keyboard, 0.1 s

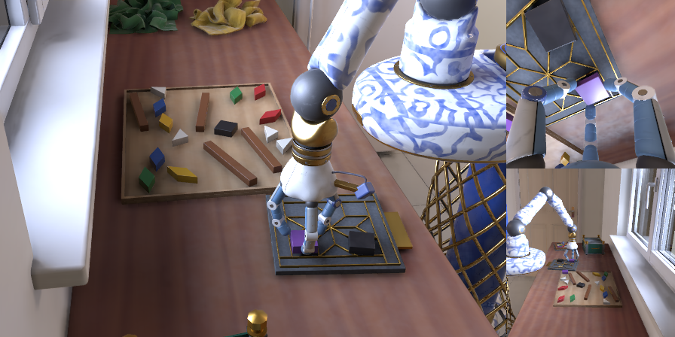R 100 624 775, 0 100 -1, -83 0 -56, 48, tips 0 -33 147, 27 16 146, -28 16 147. Base. Camera 667, 1 54 84, 100 -3 0

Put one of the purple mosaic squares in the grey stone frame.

> r6 w9 q1 z4 index 1 1 0
